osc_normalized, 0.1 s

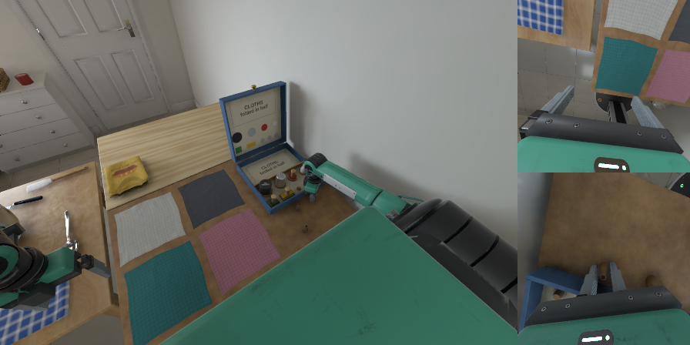R 441 -539 797, -14 -8 -99, -50 87 0, 24. L 418 254 1076, 0 0 -100, 1 -100 0, 110. Base. Head -31 49. Camera 121 -42 1577, 56 -34 -75, -52 -85 0

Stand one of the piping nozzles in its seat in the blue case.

[-0.001, -0.003, 0.059, 0.000, 0.000, 0.000, 0.61, 0.000, 0.000, 0.000, 0.000, 0.000, 0.000, -1.00, 0.000, 0.000, 0.000, 0.000, 0.000]
